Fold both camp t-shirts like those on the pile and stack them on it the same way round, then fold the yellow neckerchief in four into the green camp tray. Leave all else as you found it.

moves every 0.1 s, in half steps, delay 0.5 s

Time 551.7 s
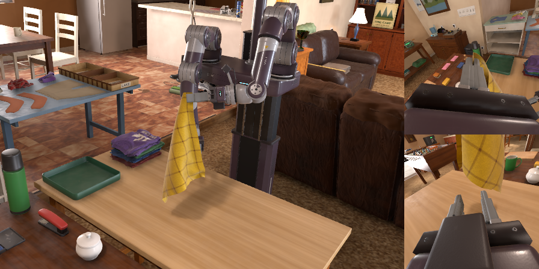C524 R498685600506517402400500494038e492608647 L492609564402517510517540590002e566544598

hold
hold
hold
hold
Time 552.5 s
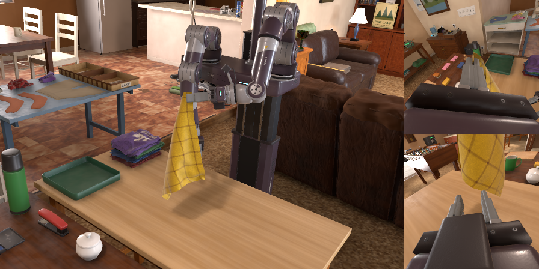C524 R498685600506517402400500494038e492608647 L492609564402517510517540590002e566544598

hold
hold
hold
hold
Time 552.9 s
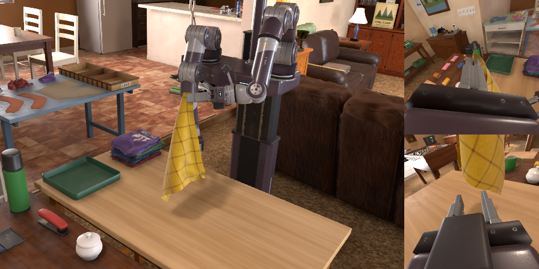C524 R498685600506517402400500494038e492608647 L492609564402517510517540590002e566544598

hold
hold
hold
hold
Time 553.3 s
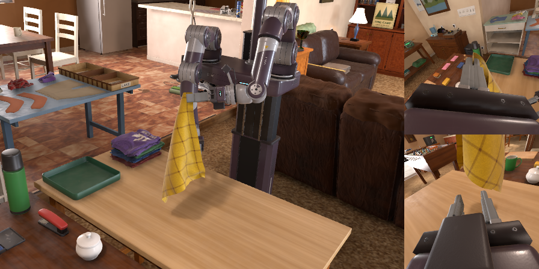C524 R498685600506517402400500494038e492608647 L492609564402517510517540590002e566544598

hold
hold
L500498503499500498500
L500498503498498497500
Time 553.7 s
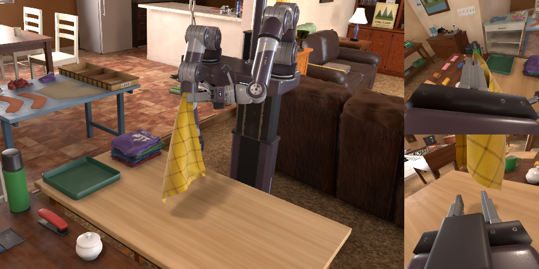C524 R498685600506517402400500494038e492608647 L492609564402517510517540590002e566544598

L501498502499498496500
L500498500500498493500
L500500500498496491500
L500500500497496490500
L500498500497496490500
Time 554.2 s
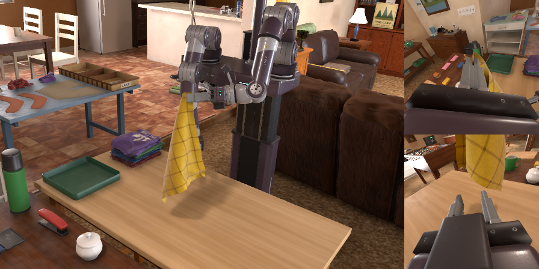C524 R498685600506517402400500494038e492608647 L492609564402518510517540590002e566544598

L500498500497494490500
L500500500496494488500
L500500500496494485500
L500500500498494484500
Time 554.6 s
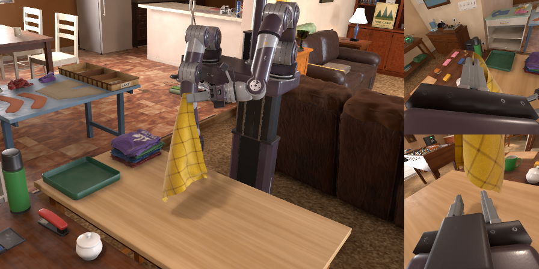C524 R498685600506517402400500494038e492608647 L492609564403524507516540590002e566542600

L499500498496494485500
L500500497495494484500
L502500499495492484500
L500500500496492485500
